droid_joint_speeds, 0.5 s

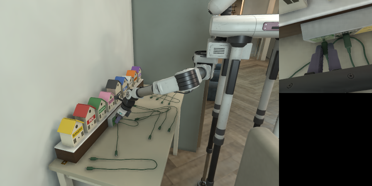R joints -84 100 114 113 -68 -39 -42, 727 237 39, 50 1 -87, 2 -100 0, 12. Torso joints 660. Base. Camera 257 1086 642, 32 -86 -40, -94 -34 -3

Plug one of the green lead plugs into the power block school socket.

[0.07, -0.03, 0.02, -0.09, -0.01, 0.01, 0.02, 1.00, 0.014, 0.000, 0.000, 0.000]
